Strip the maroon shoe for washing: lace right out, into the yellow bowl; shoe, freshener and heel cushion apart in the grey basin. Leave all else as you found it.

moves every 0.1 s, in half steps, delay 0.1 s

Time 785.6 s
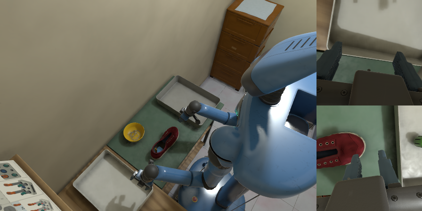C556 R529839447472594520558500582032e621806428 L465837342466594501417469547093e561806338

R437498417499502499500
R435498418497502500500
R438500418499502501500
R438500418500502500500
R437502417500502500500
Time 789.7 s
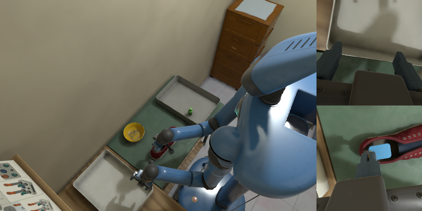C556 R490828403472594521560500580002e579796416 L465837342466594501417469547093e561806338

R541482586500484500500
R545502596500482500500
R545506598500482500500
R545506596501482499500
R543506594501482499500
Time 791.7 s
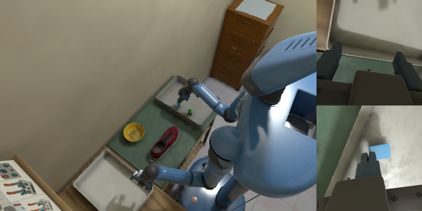C556 R532851494466594501503501600001e608805437 L465837342466594501417469547093e561806338

R500534497
R501516499
hold
hold
hold
R501504499499500499537
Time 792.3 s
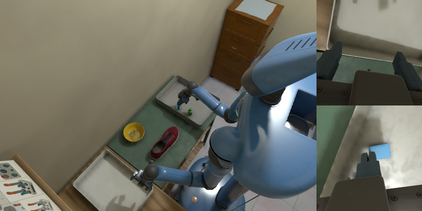C556 R532855493465594501503500600001e609805437 L465837342466594501417469547093e561806338

hold
hold
hold
hold
hold
hold
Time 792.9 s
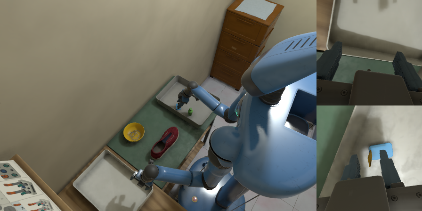C556 R532856493466594501503500600038e609805437 L465837342466594501417469547093e561806338

hold
R500492500
R501480501
R501458499
R503432494
R498428474500492500500
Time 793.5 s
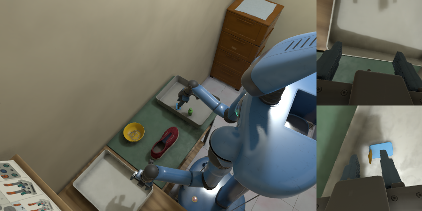C556 R532849493466594501504500600038e609805437 L465837342466594501417469547093e561806338

R486444445500480500500
R476470420499474499500
R471496409496470499500
R468510406496468499500
R469514405497468500500
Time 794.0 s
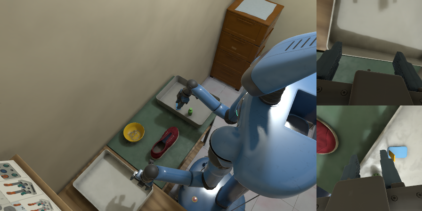C556 R527839474467594493482502598038e609805434 L465837342466594501417469547093e561806338

R469514405497468500500
R469514405497468500500
R469514405497468500500
R468512406496468499500
R468512406496468499500
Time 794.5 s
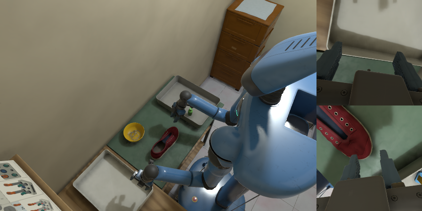C556 R518843448472594482453504588038e607805432 L465837342466594501417469547093e561806338

R468512406497468500500
R468514406497470500500
R469512405497472500500
R469510407497474500500
R469510413497476500500
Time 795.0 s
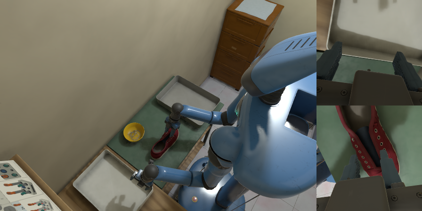C556 R509847421480594473430506571038e599804430 L465837342466594501417469547093e561806338

R476508429497482500500
R485504453497488500500
R491500476
R497500491
hold
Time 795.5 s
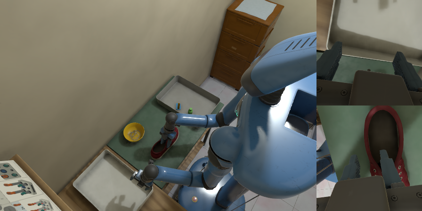C556 R504849407484594469422507562038e593802428 L465837342466594501417469547093e561806338

hold
hold
R497508497
R497520494
R495534489
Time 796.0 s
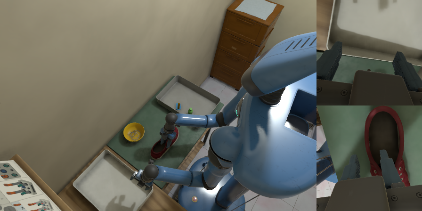C556 R504850407484594469422507562038e593802428 L465837342466594501417469547093e561806338

R493544484
R492548483
R493546484
R495536489
R496524493
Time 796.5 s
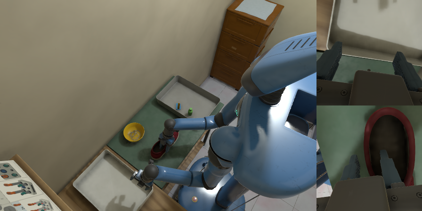C556 R502862402484594469422507562038e591802427 L465837342466594501417469547093e561806338

R499512496
hold
hold
R500498500500500500462
hold
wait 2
